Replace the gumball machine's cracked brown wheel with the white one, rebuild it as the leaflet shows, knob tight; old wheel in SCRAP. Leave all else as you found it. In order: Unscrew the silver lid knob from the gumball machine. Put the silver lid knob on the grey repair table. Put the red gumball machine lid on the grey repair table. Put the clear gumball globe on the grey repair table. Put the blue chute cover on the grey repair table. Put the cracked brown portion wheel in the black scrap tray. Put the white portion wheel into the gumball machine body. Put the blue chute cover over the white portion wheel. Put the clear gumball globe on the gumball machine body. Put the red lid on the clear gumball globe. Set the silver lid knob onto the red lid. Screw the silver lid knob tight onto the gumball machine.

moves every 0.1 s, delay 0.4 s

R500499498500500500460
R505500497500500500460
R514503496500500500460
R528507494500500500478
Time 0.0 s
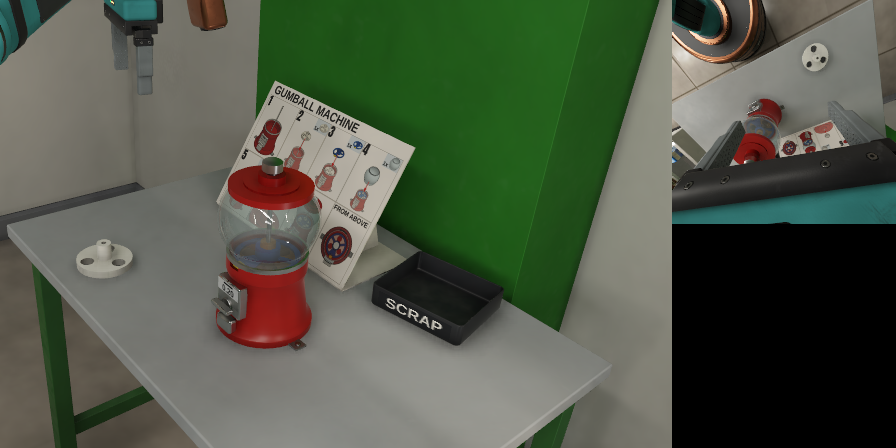C529 R430591520500600500450500586110

R542511492
R553514490
R558516490
R559516490
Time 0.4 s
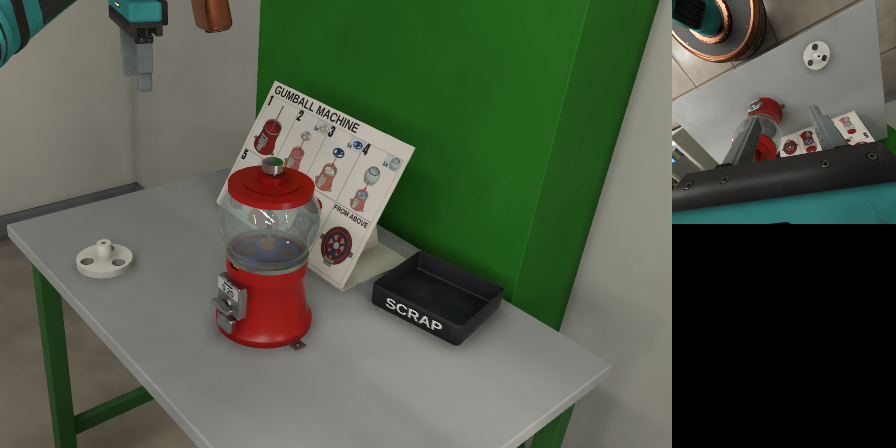C529 R433592520500600500450500586061

R559517489
R559518489
R559519489
R556520490
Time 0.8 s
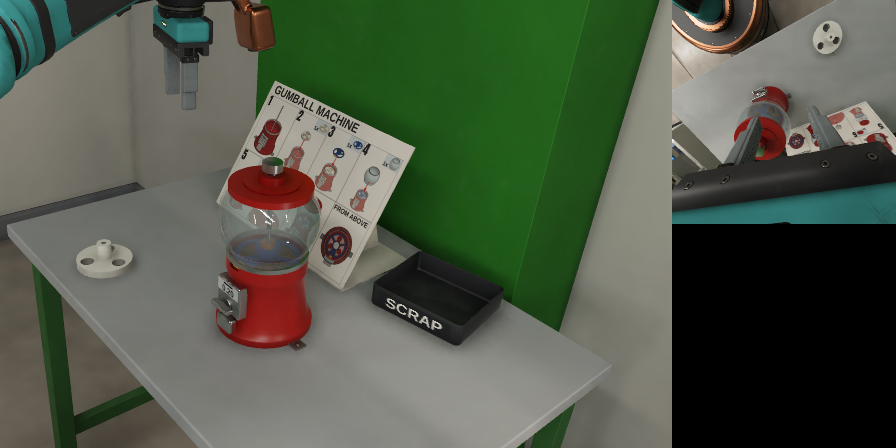C529 R451598517499600500450500586061

R551521491
R539521492
R525518494
R512513497
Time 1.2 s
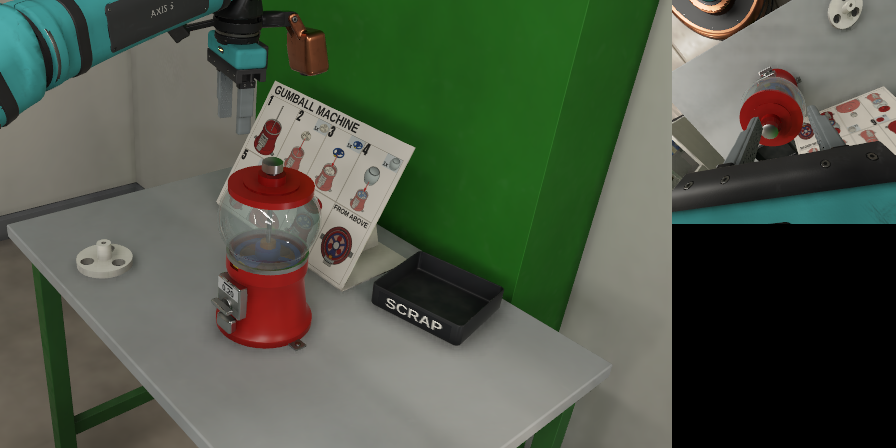C529 R472604514499600500450500586061

hold
hold
hold
hold
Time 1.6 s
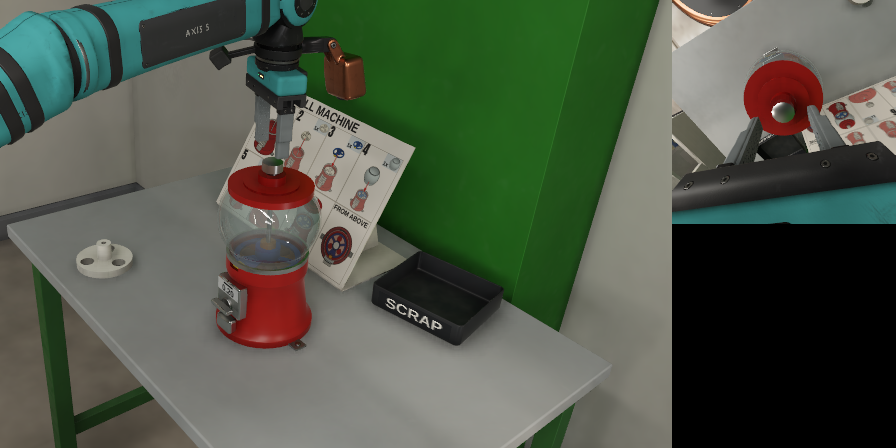C529 R485612512499600500450500586061

hold
hold
R499498498
hold
hold
R499499498
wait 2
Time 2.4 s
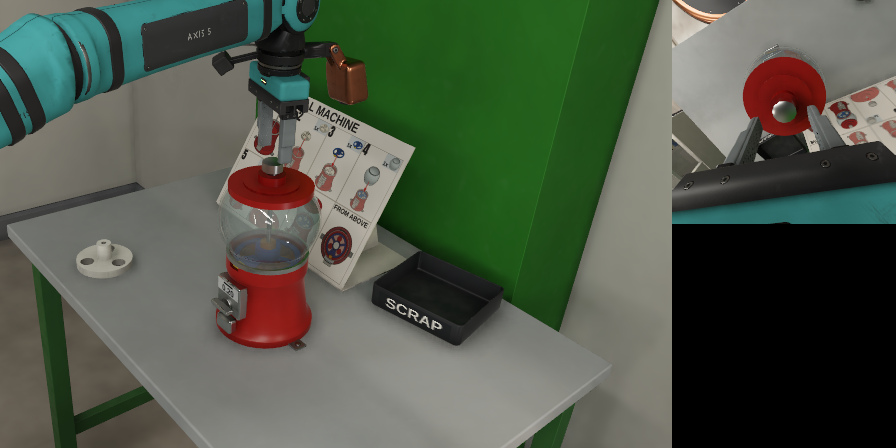C529 R486613512500600500450500586061

R499503499501502500500
R499507499501504500500
R499511500500506500500
R499512500500506500500
R499513500500504500500
R499512499
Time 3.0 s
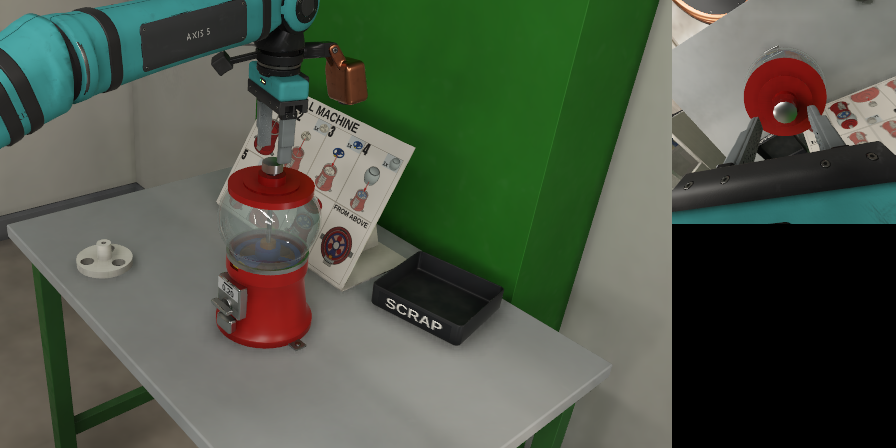C529 R486613512500600500450500587061

R499508498
hold
R500500499
R500498499500500500460
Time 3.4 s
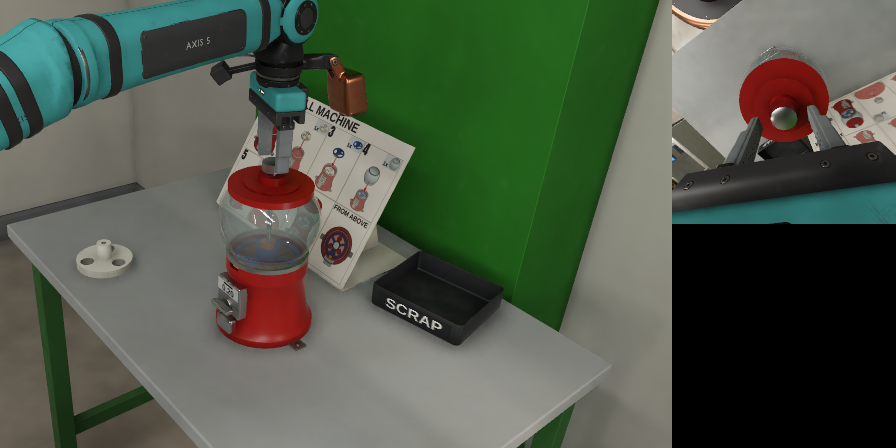C529 R485618512500600500456500590061

R500498499500500500460
R500499499500500500460
R499499499500500499465
R499499499500497499500
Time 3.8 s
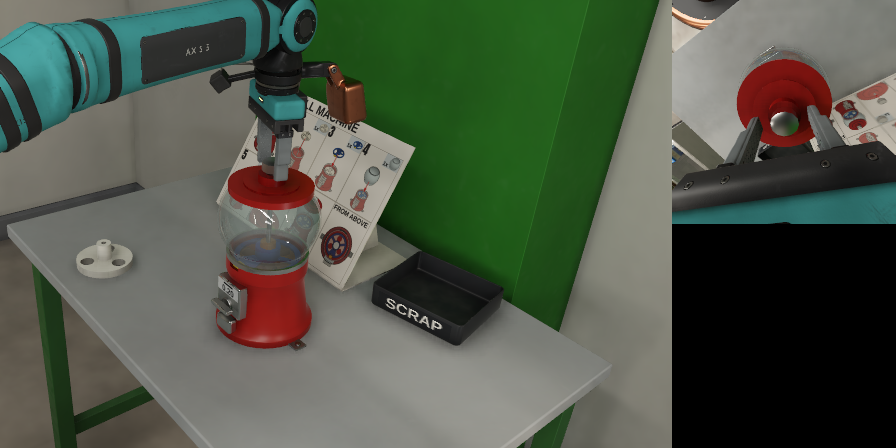C529 R485620512500600500456500590061

R500499499500479500500
R500499499500459500500
R500499499500444500500
R500499499500439500500
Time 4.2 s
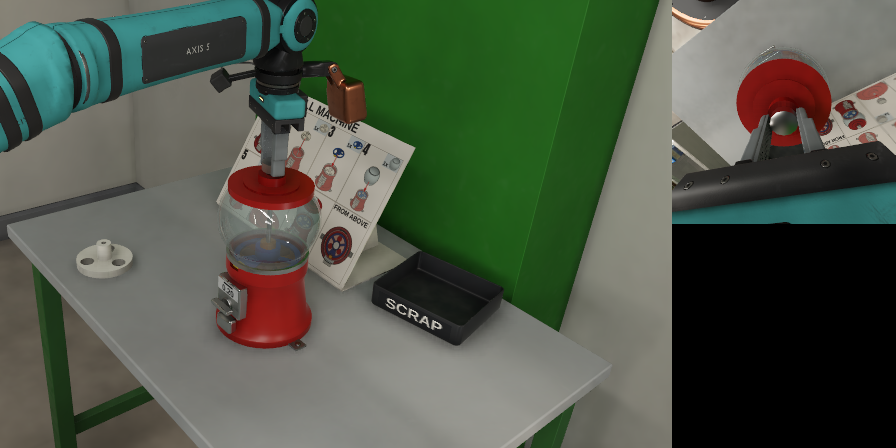C529 R485620512500600500456500590033

R500499499500438500500
R499499499500438500500
R499499499500438500500
R499499499500438500500
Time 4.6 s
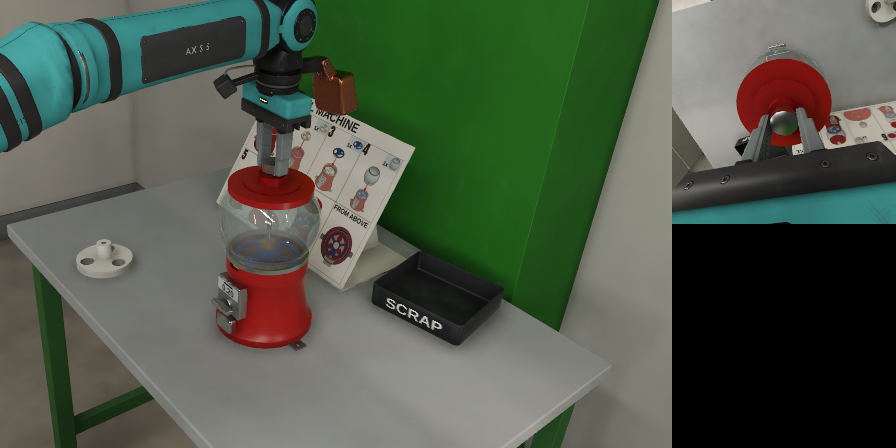C529 R485620512500600500425500566033

R499499499500438500500
R499499499500438500500
R499499499500438500500
R499499499500438500500
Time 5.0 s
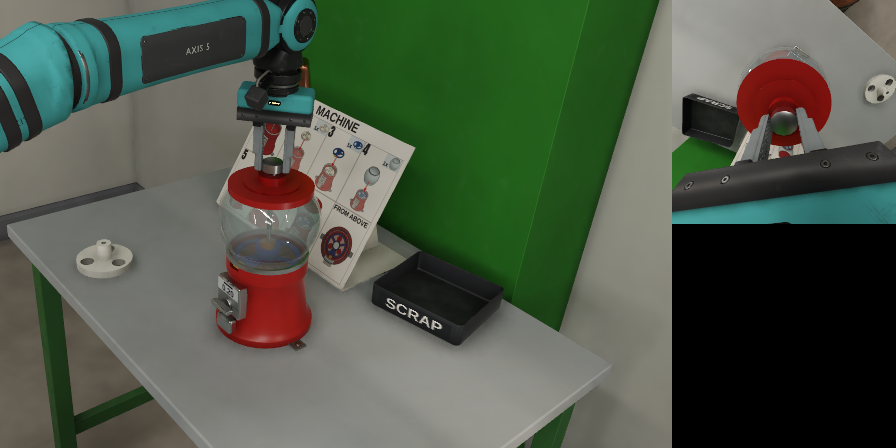C529 R485620512500600500400500496033

R499499499500439500500
R499499499500439500500
R499500499500438500500
R499500499500438500500
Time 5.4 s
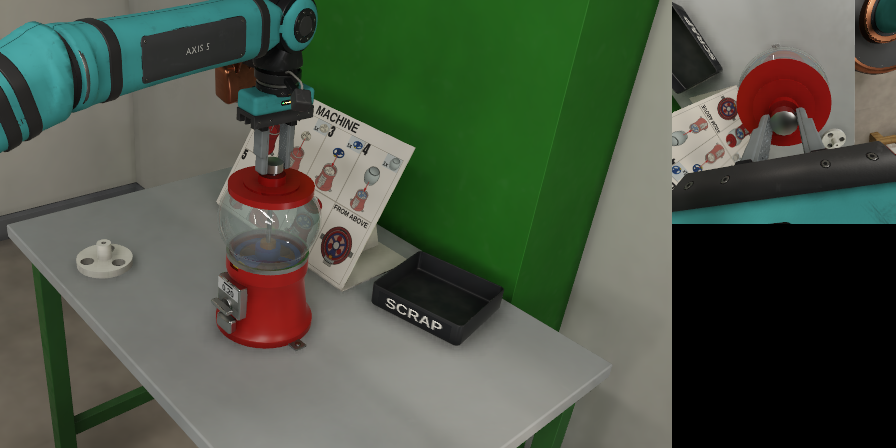C529 R485620512500600500430500428033

R499500499500438500500
R499500499500442500500
R499500498500459500500
R499500498500479500500
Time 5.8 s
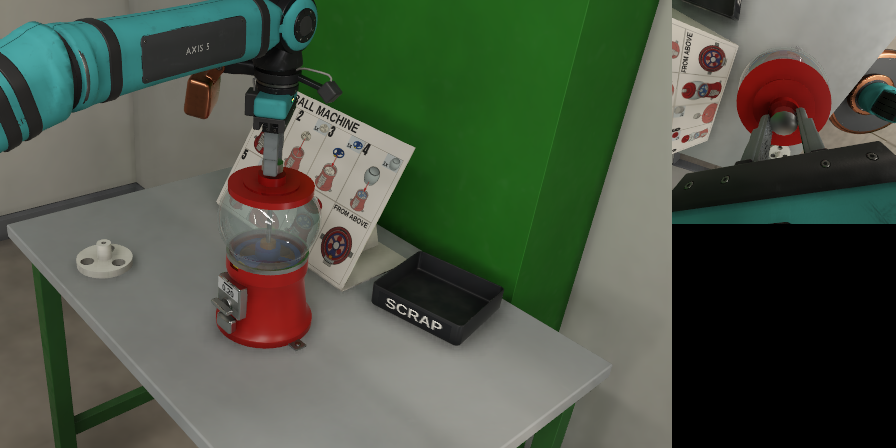C529 R485620512500600500498500400033

hold
hold
hold
R499500499500501500513
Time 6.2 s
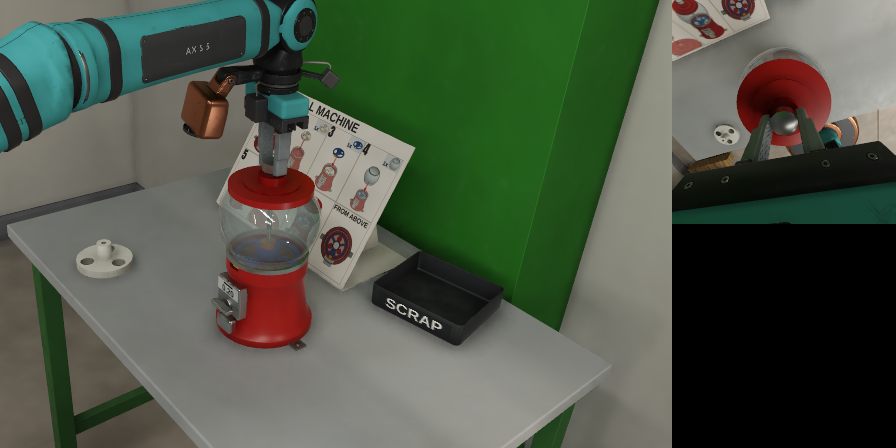C529 R485620512500600500562500422033

hold
hold
hold
R500498498500504500500
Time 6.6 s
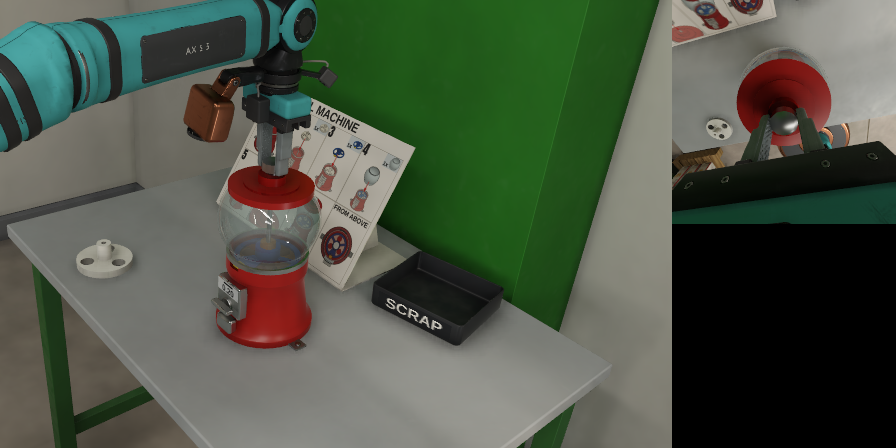C529 R485620512500600500567500426033

R500498498500523500500
R500499499500544500500
R499499499500560500500
R499499499501566500500
R499498499501567500500
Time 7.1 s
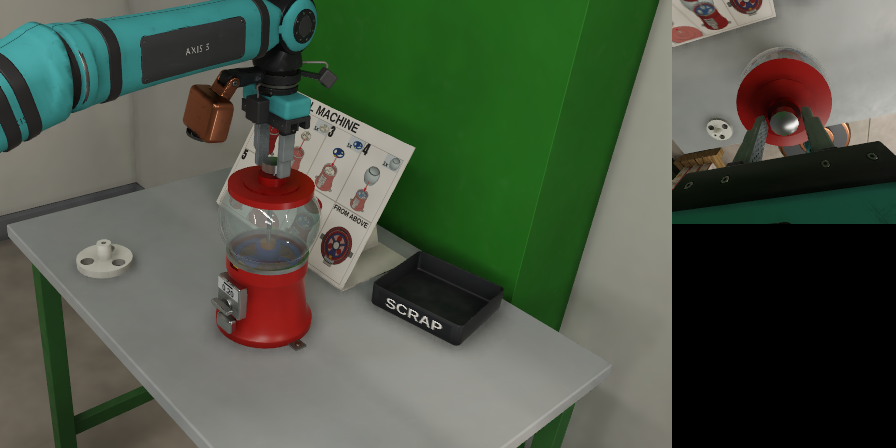C529 R485620512500600500566500425046

R500499498501567500500
R500499499500567500500
R500499499500567500500
R499498499500567500500
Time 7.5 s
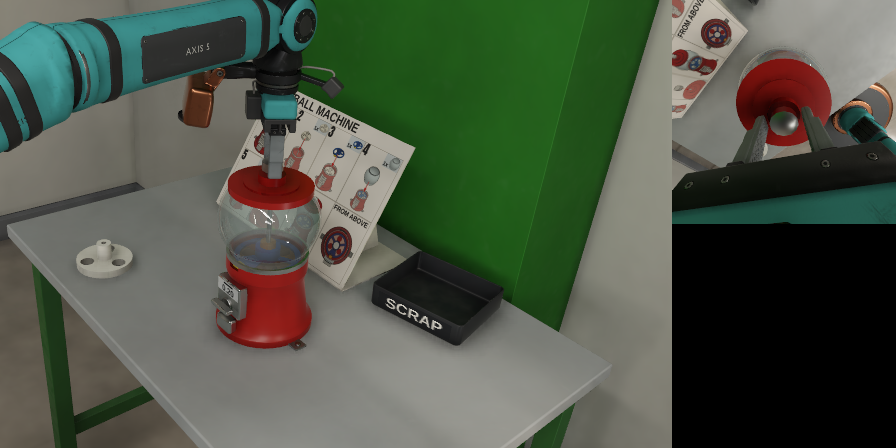C529 R485620512500600500510500400046

R499499499501567500500
R499499498501567500500
R499499498501567499500
R499498499500567499500
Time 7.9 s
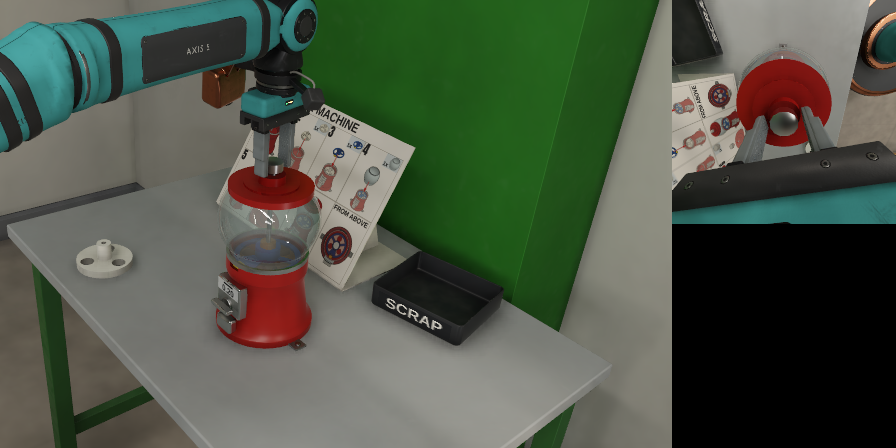C529 R486620512500600500433500425046

R499498499500567500500
R500499499500567500500
R500499499500567500500
R499499499500567500500
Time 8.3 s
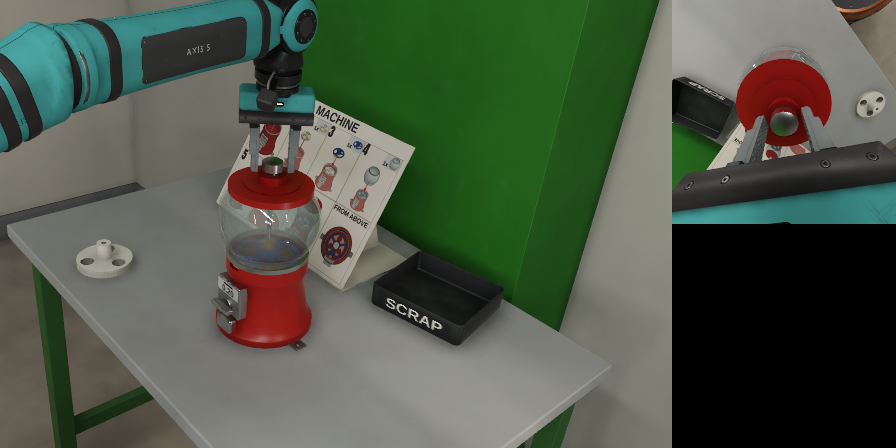C529 R485620512500600500400500498046

R499499499500567500500
R499499499500567499500
R500499499500567499500
R499498499500567500500
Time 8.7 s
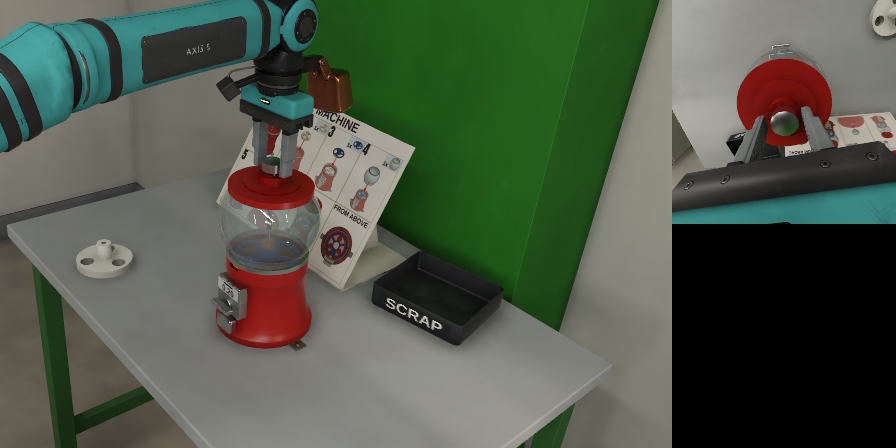C529 R486620512500600500431500572046

R500498499500567500500
R500498499500567500500
R500499499500567500500
R499499499500567501500
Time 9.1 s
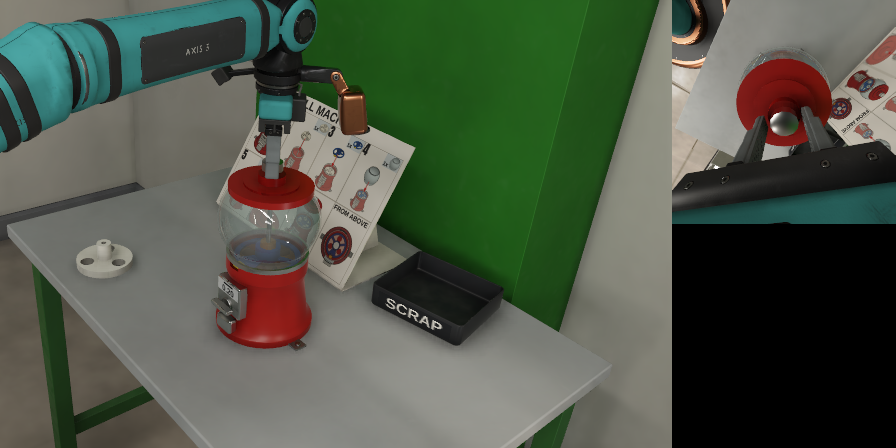C529 R485620512500600500506500600046

R499499499500567501500
R499499499500566501500
R500499499500563500500
R500499498500544500500
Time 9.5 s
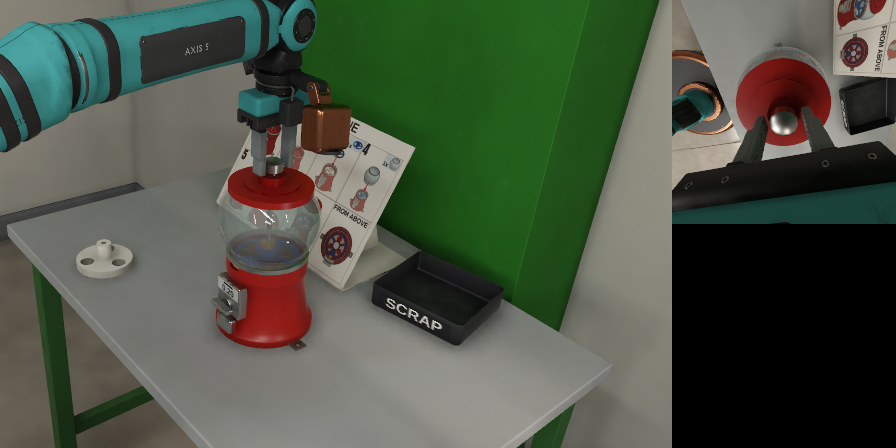C529 R486620512501600500577499563046

hold
hold
R499499499500501500460
R499499499500500500460
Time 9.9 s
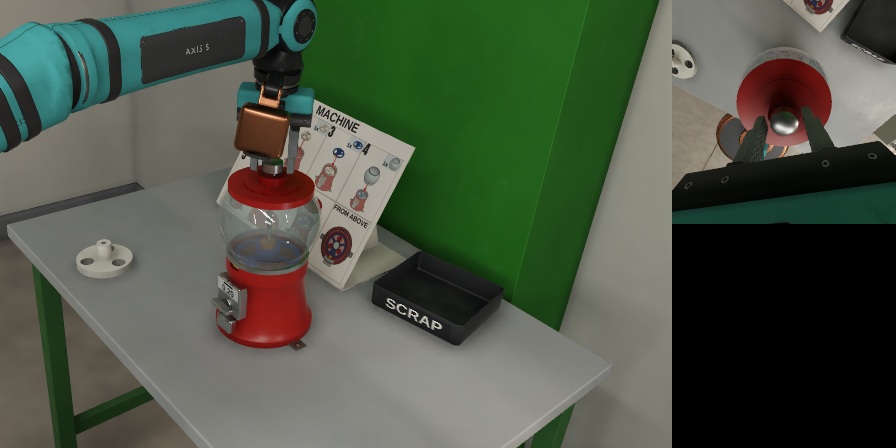C529 R485620512500600500599500488046

R499499499500500500460
hold
R500499499500496500500
R500499499500477500500
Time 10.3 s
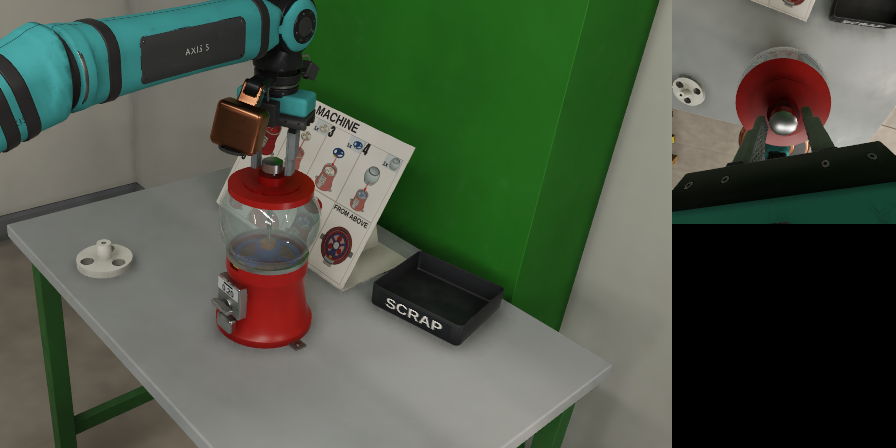C529 R486620512500600500595500469040

R500499499500455500500
R499499499500439500500
R499499499500434500500
R499499499500433500500
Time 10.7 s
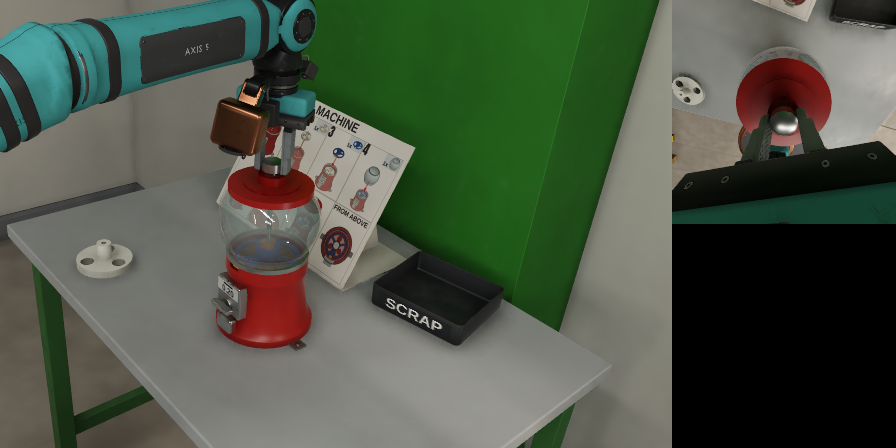C529 R485620512500600500596500471033

R499499499500433500500
R499499499500433500500
R499499499500433500500
R499499499500433500500
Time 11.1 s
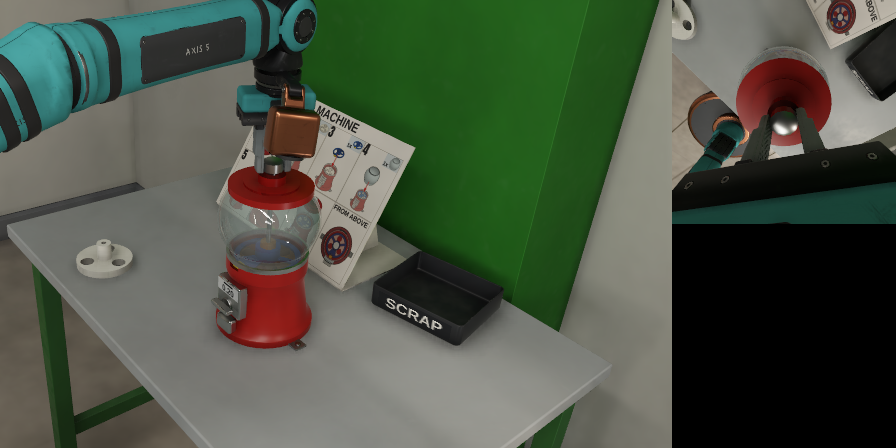C529 R485620512500600500591500541033

R499499499500433500500
R499499499500433500500
R499499498500433499500
R499499498500433499500
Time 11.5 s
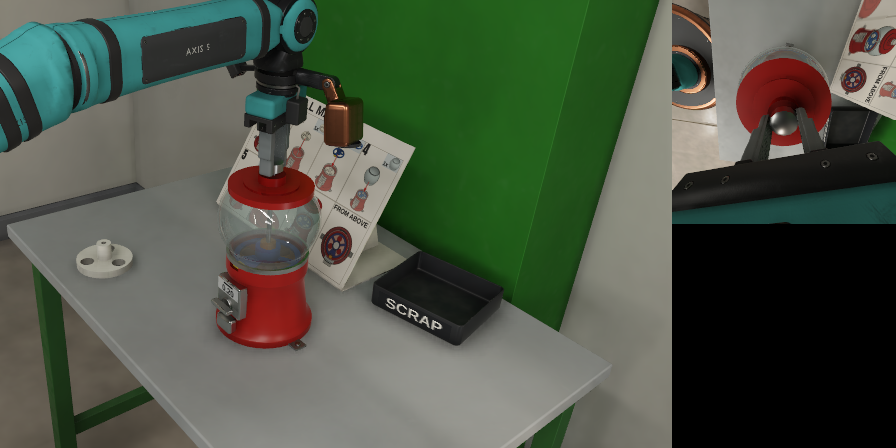C529 R486620512500600500532500595033

R499499498500433500500
R499499498500433500500
R499499498500433500500
R499499498500433500500
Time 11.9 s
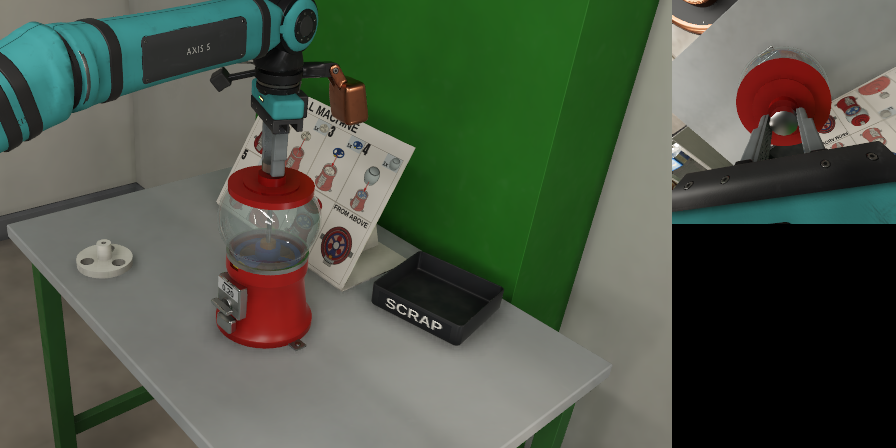C529 R486620513500600500452500588033

R499499498500433500500
R499499498500433500500
R499499498500433499500
R500499498500433499500
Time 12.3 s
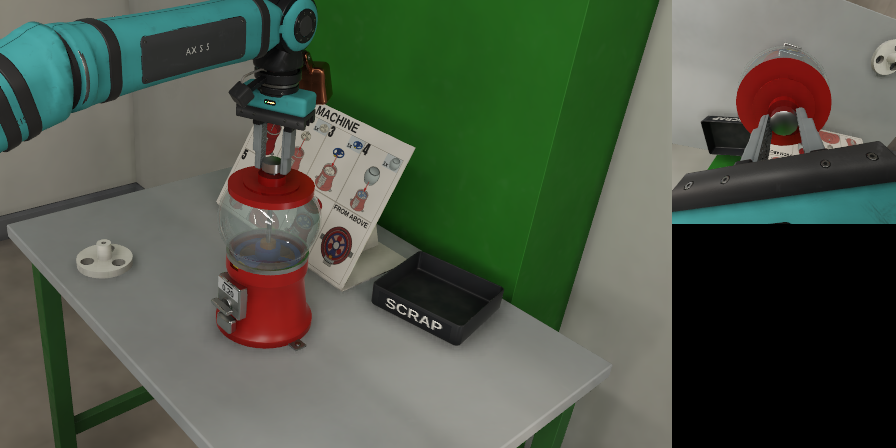C529 R485620513500600500403500525033

R500499498500433499500
R500499498500433500500
R500499498500433500500
R500499498500433500500
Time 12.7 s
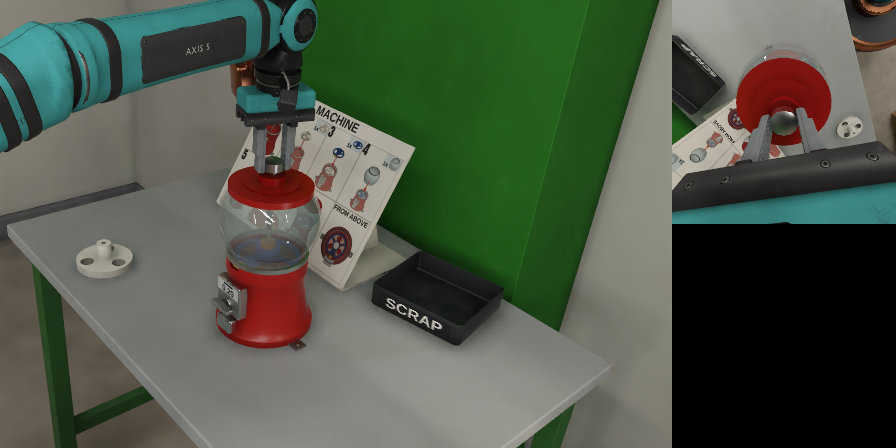C529 R485620513500600500416500446033

R500499498500433500500
R500499499500433499500
R500500499500437499500
R500500499500456500500
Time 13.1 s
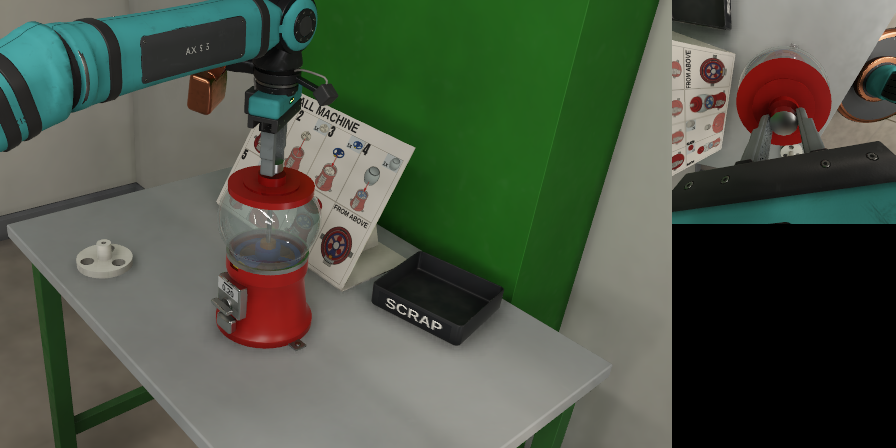C529 R485620512500600500483500402033

R500500499500478500500
hold
hold
hold
